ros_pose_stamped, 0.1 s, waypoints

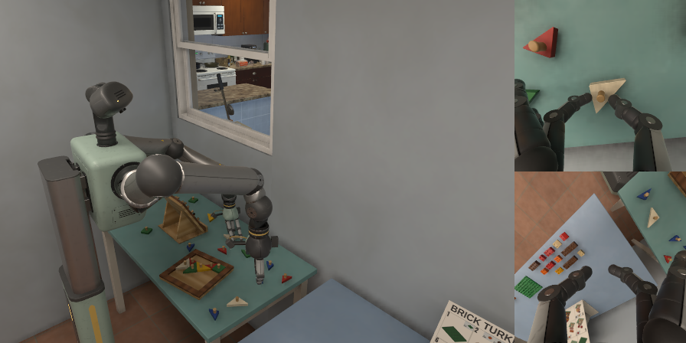R 299 -542 344, 0 -1 -100, 50 87 -1, 24, tips 0 -21 145, 23 103 129, 0 20 147, -23 103 129. L 602 99 38, -2 -7 -100, 25 97 -7, 24, tips 0 21 145, 23 -102 129, 0 -20 147, -23 -99 132. Base. Camera -247 -1268 1091, 54 73 -41, 80 -59 1
right_pose: {position: {x: 0.2988, y: -0.5424, z: 0.3441}, orientation: {x: 0.259, y: 0.966, z: -0.003, w: 0.001}}
right_gripper: {position: 0.0237}
right_thumb: {thumb_x: 0.0000, thumb_y: -0.0215, thumb_z: 0.1446}
right_index: {index_x: 0.0230, index_y: 0.1027, index_z: 0.1291}
right_middle: {middle_x: 0.0000, middle_y: 0.0199, middle_z: 0.1467}
right_ring: {ring_x: -0.0230, ring_y: 0.1027, ring_z: 0.1291}
left_pose: {position: {x: 0.6022, y: 0.0986, z: 0.0380}, orientation: {x: -0.125, y: -0.992, z: 0.036, w: 0.007}}
left_gripper: {position: 0.0236}
left_thumb: {thumb_x: 0.0000, thumb_y: 0.0214, thumb_z: 0.1449}
left_index: {index_x: 0.0230, index_y: -0.1024, index_z: 0.1291}
left_middle: {middle_x: 0.0000, middle_y: -0.0200, middle_z: 0.1471}
left_ring: {ring_x: -0.0230, ring_y: -0.0991, ring_z: 0.1322}
base: {forward: 0.0000, left: 0.0000, turn_left: 0.000}

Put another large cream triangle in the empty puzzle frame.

right_pose: {position: {x: 0.2987, y: -0.5424, z: 0.3441}, orientation: {x: 0.255, y: 0.967, z: -0.006, w: -0.001}}
right_gripper: {position: 0.0242}
right_thumb: {thumb_x: 0.0000, thumb_y: -0.0218, thumb_z: 0.1447}
right_index: {index_x: 0.0230, index_y: 0.1020, index_z: 0.1288}
right_middle: {middle_x: 0.0000, middle_y: 0.0203, middle_z: 0.1470}
right_ring: {ring_x: -0.0230, ring_y: 0.1020, ring_z: 0.1288}
left_pose: {position: {x: 0.6029, y: 0.0978, z: 0.0346}, orientation: {x: -0.123, y: -0.992, z: 0.037, w: 0.007}}
left_thumb: {thumb_x: 0.0000, thumb_y: 0.0213, thumb_z: 0.1448}
left_index: {index_x: 0.0230, index_y: -0.1010, index_z: 0.1305}
left_middle: {middle_x: 0.0000, middle_y: -0.0193, middle_z: 0.1471}
left_ring: {ring_x: -0.0230, ring_y: -0.1030, ring_z: 0.1286}
base: {forward: 0.0000, left: 0.0003, turn_left: 0.000}
